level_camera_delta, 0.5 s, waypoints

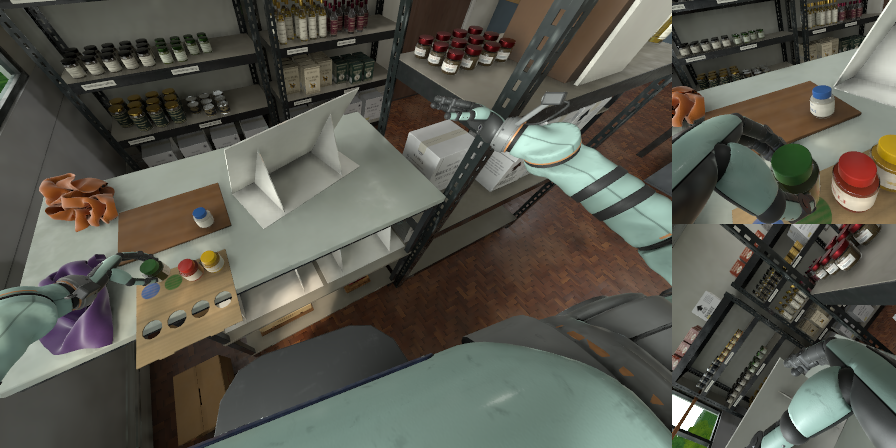R 222 246 463, -99 -10 13, 11 22 97, 81, tips 13 -10 103, 18 89 104, 3 90 105. L -428 517 225, 52 81 26, 44 0 -90, 40, tips 13 -13 104, 18 -65 105, 3 -65 105. Base. Camera 585, 1 82 57, 100 -1 0

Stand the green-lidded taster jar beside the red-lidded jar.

R500500500500500500500 L510519496500500500485t501486498i500509499m500505499 B500500500
